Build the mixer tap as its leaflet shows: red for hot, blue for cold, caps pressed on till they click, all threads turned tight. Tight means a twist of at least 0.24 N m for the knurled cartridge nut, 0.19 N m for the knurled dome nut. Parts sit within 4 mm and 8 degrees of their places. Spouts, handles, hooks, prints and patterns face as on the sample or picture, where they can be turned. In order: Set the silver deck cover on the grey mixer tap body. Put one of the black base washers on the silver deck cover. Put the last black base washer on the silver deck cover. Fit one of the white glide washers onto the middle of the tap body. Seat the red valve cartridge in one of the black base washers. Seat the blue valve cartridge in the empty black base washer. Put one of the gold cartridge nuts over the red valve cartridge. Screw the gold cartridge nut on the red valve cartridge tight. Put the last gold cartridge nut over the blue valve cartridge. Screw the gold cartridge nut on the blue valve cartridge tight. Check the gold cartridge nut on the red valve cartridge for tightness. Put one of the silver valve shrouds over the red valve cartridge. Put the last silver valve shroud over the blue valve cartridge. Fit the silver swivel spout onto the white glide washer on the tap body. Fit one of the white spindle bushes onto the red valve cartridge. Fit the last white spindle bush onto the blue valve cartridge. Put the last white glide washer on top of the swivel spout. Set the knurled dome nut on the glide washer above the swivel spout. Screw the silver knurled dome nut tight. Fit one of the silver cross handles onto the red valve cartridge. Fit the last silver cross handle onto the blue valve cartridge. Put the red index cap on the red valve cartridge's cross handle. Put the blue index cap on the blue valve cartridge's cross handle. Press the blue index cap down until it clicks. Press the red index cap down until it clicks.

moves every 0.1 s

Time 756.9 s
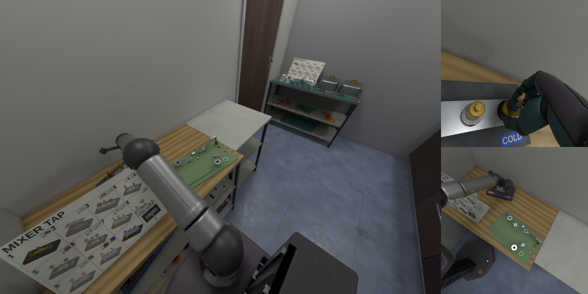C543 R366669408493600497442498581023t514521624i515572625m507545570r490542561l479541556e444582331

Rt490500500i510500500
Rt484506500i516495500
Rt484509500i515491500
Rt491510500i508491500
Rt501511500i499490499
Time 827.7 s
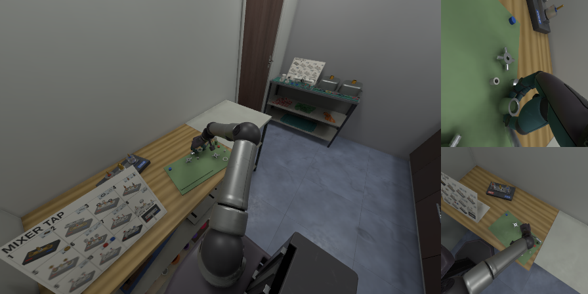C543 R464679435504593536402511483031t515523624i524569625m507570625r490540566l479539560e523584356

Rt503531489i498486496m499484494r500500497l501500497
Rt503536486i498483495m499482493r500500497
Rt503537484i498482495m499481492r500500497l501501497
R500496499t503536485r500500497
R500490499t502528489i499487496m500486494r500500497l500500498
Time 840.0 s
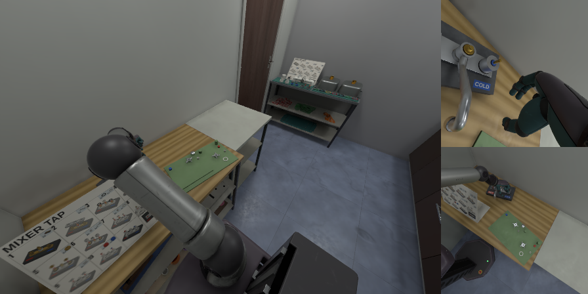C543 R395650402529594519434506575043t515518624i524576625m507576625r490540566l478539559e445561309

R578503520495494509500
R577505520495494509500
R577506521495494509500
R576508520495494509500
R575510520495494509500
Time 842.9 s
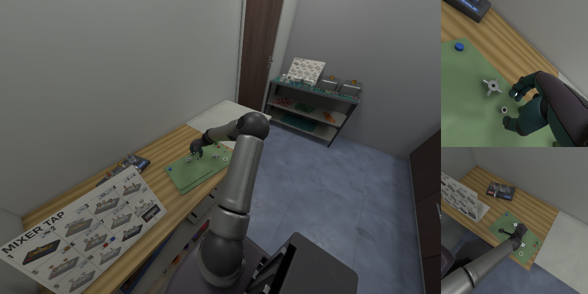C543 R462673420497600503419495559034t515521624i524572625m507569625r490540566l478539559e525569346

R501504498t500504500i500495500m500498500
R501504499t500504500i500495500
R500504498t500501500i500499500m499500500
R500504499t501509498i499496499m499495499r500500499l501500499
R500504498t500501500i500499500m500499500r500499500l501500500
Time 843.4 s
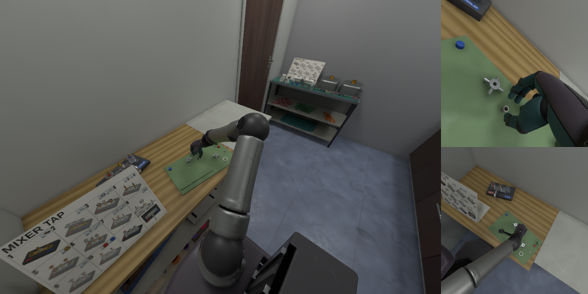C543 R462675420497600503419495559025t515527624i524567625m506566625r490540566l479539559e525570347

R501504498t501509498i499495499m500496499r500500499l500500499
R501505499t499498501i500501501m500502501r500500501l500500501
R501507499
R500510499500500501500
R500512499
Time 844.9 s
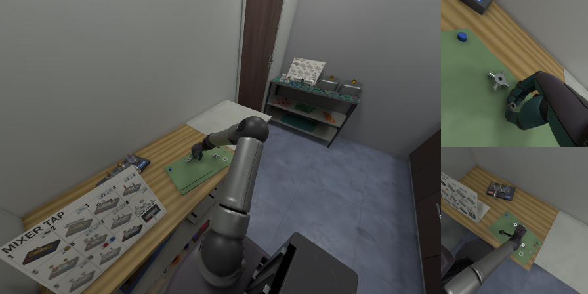C543 R462682420496600503419495558011t515533625i524558625m506560625r490540566l479539560e526574350

Rt500506500i500494500m500495500
Ri500495500m500495500
Rt500503499i500499499m500499499
Rt501508497i499498498m500498498r500500498l500500498
Rt501513495i498496498m500496497r500500497l501500497
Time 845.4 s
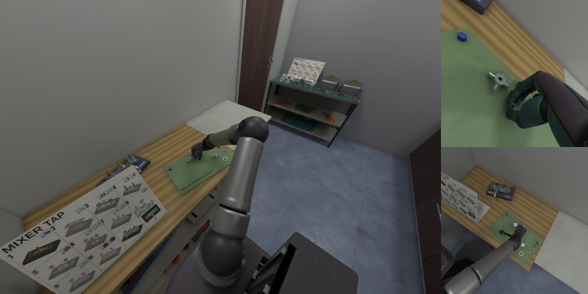C543 R462682420496600503419495558006t515536624i524556625m506557625r490540565l479539559e527574350

Rm500495497r500500497
R500498498t501512496i499493498m500493497r500500497l501501497
R500493498r500500497
R500487498r500500497l500500498
R500480499r500500497l500500498
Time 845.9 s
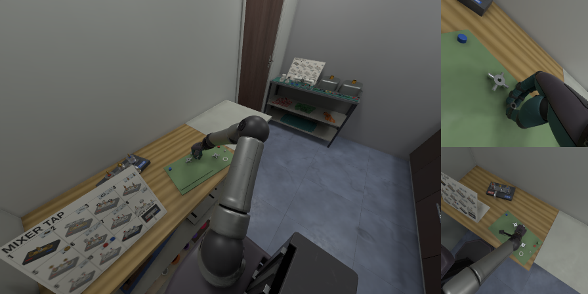C543 R462681420496600503419495558005t516537624i524555625m506557625r490540561l479540555e527574349

R500477499
R500476499r500501497l500501498
R500479498
R500484498
Rr500501499l500501499
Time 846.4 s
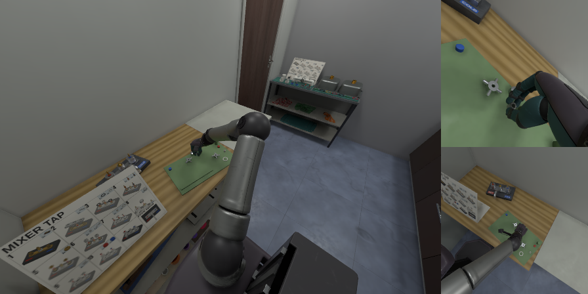C543 R462672420496600503419495558005t516537624i524555625m506557625r490541557l478541552e526568346

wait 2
Rr499501499l500501499
hold
R499497499
R494484496
R485470493
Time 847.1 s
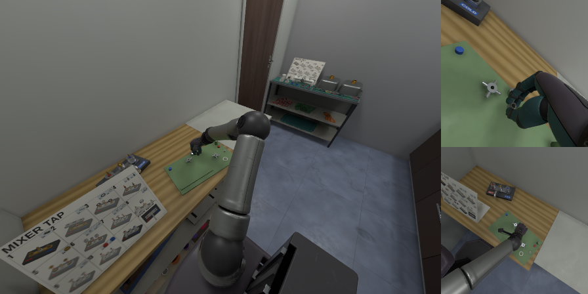C543 R461670420496600503419495559005t516537624i524555625m506557625r490542556l478542551e525567345

R471460487
R458458481
R447462477
R441467474
R437472473
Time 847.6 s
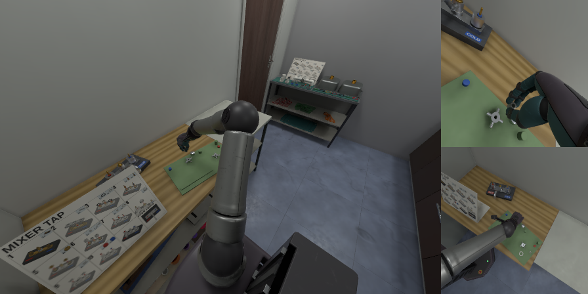C543 R444655413496600503419495558005t516537624i524555625m506557625r490542556l478542551e514556339

R435476472
R434480471
R434482471
R433485471
R433486472
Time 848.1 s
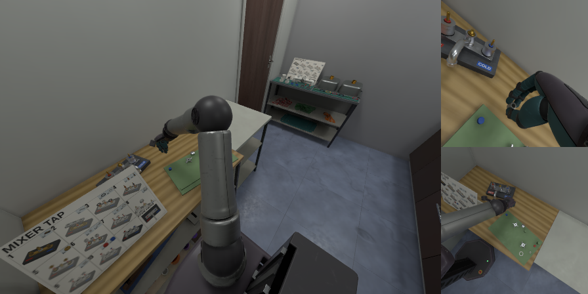C543 R421649403496600503419495559005t516537624i524555625m506557625r490542556l478542551e497551333

R432489471
R432490472
R432492471
R433493471t500511496r500501500
R433496471
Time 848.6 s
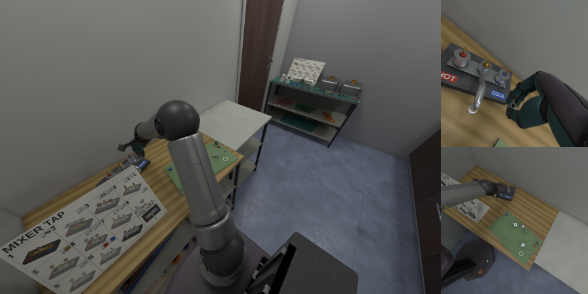C543 R397646394496600503419495559005t515536624i524555625m506557625r490542556l478542551e478550327

R433497471
R432500471
R432502471
R433507471
R435511473
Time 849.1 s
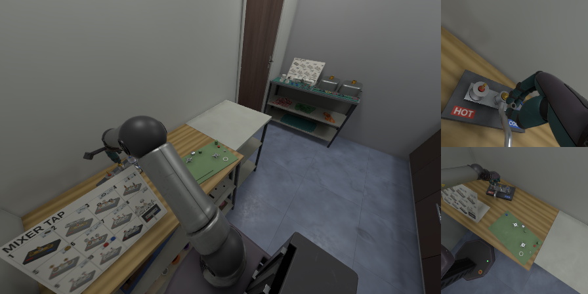C543 R367647382496600503419495559005t515536624i524555625m506557625r490543556l478542551e459556320

R443520476
R454525480
R471521487
R486512493
R496504498
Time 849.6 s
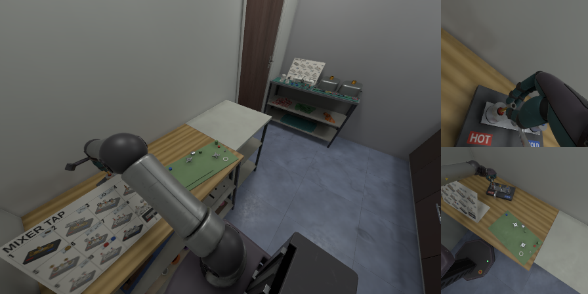C543 R353655376496600503419495559005t515536624i524555625m506557625r490543556l478542551e446565316

hold
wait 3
R502499501
R503499501
hold
hold
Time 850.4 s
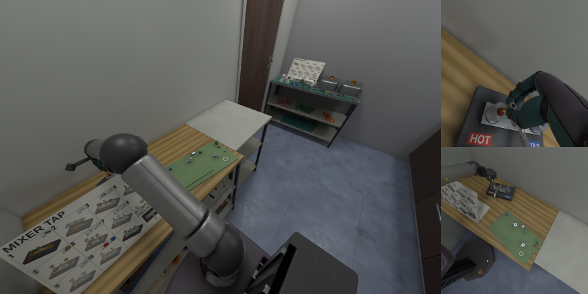C543 R353655376496600503419495559005t515536624i524555625m506557625r490543556l478542551e445566316

hold
R501501500
R501503500
hold
hold
hold
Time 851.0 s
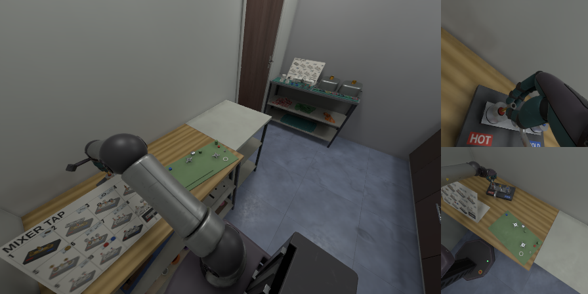C543 R353656376496600503419495559005t515536624i524555625m506557625r490543556l478542551e445566316

hold
R502501499499500501500t501514495i498493497m499492496
Rt501520493i497490496m499489495
R502502499
R501502499t502521492i498490496
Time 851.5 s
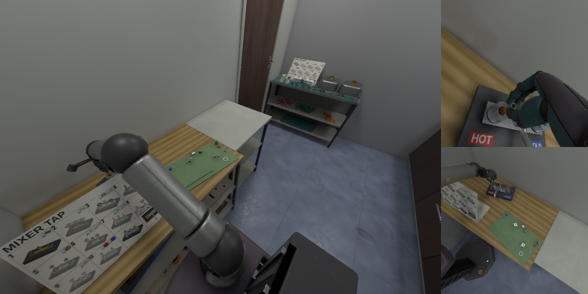C543 R353656376495600502419495559004t515537624i523555625m506557625r490543556l478542551e445566317

R501505499
R502507499
R502507499
hold
hold
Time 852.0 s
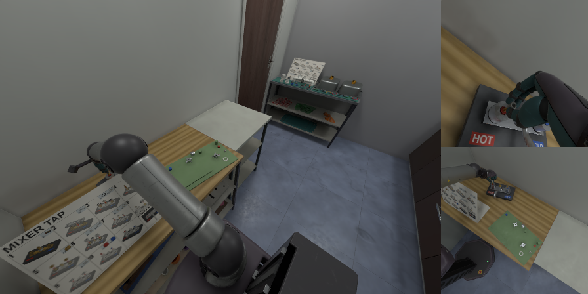C543 R353658376495600503419494559003t515537624i524554625m506557625r490543556l478542551e445567317

R502504500
hold
hold
R502507499
R502511499
R502515499t501520492
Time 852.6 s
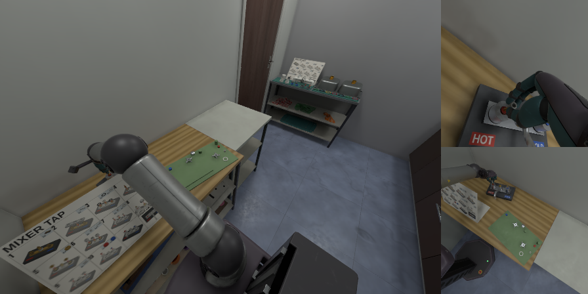C543 R352658376494600503419494559003t515537624i524554625m506556625r490543556l478542551e444567317

R503517499
R503520499
R503521499
R503522498
R503521498498499499500
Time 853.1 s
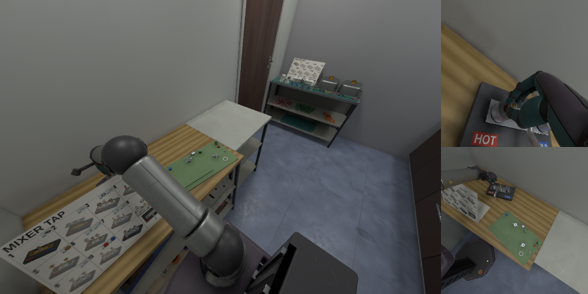C543 R352663376494600503419494559003t515537624i524554625m506556624r490543556l478542551e443569318

R503518498
R503513498
R502506499
R502502499
R502500499
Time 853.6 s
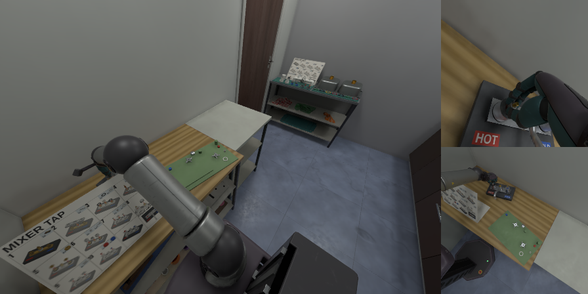C543 R352664376495600502419495558003t515537624i524554625m506556624r490543556l478542551e443570319

R501498499
R501499499500500500500
R501499499
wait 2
Rt500515495i498492497m500491496
Rt500505499i499497499m500497499
Rt500499500i500501500m500501500
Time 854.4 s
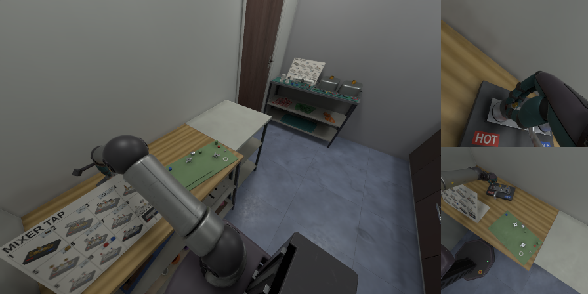C543 R353663375495600502419495558005t515536624i524554625m506557625r490543556l478542551e444569319

Rt500497500i500503500m500503500
Rt500496500i500505500m500505500
Rt500491500i501511500m500509500r500498504l501498503
Rt500494500i500509500m500509500r500499503l501497504
Rm500504500r500498506l500499503
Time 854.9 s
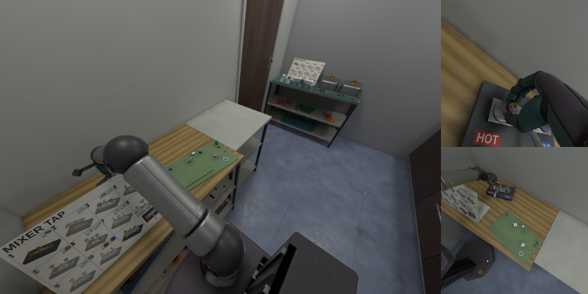C543 R353664375495600501419495558023t515528624i525565625m506566625r490541559l478540553e444569319

Rr500500504l500499502
Rm500498500r500500504l500500502
R502497500r500500502
R502490500r500500502l501500502
R504480501r500500502
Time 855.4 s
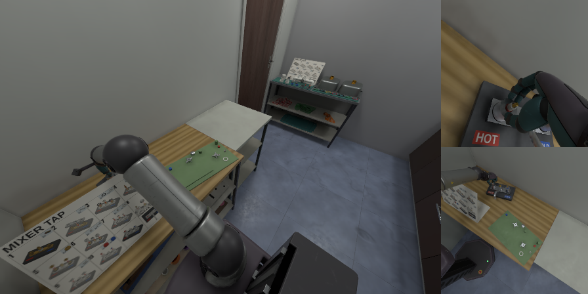C543 R353663375495600501419495558024t515527624i524566625m506566625r490541564l478540557e444569318

R513466505500501500500l500500502
R526456510500502500500r500499501l500500502
R543457517500503500500r500499501
R556464522500504500500
R565475526500504500500
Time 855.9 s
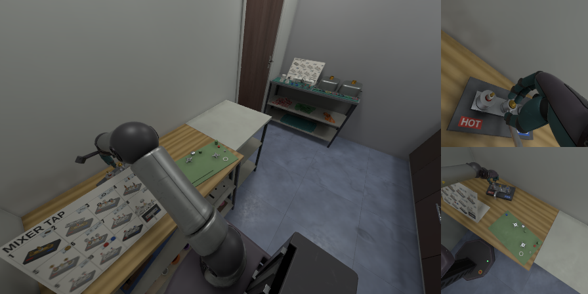C543 R366648381495600502421495561024t515527624i524566625m506566625r490540566l478540559e454559318

R569482527500504500500
R571488528500504500500
R572491528500504500500
R573494528500504500500
R573495528500504499500
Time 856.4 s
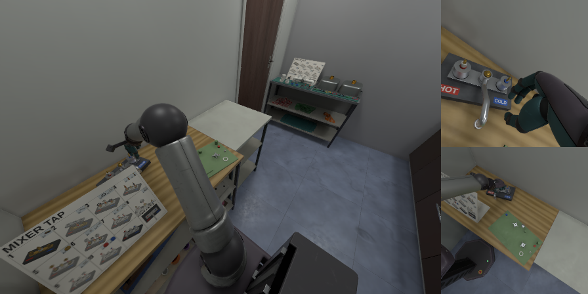C543 R393644392495600502424494565024t515527624i524566625m506566625r490540566l478540559e472549321

R572497528500504499500
R572499528500503499500
R572501528500504500500
R572502528500504500500
R572503528500504500500
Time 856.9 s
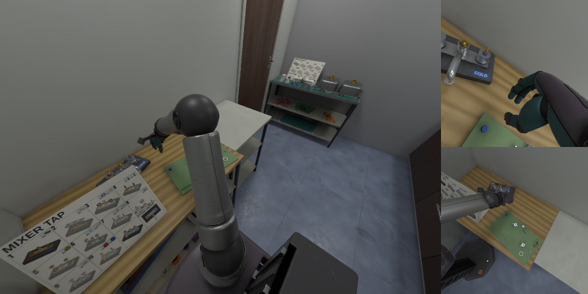C543 R421644403496600503428495569024t515527624i524566625m506566625r490540566l478540559e489546326

R572504528500504500500
R572505528500504500500
R572506527500504500500
R572508527500504500500
R571509527500504500500
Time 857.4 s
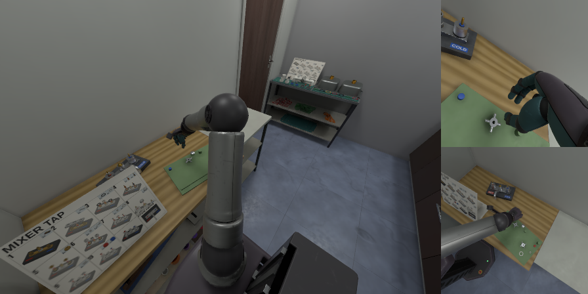C543 R448647414496600503432495573024t515527624i524566625m506566625r490540566l478540559e506548330

R571511528500504500500
R571512528500504500500
R571514527500504500500
R570515527501504500500
R570518526501504499500
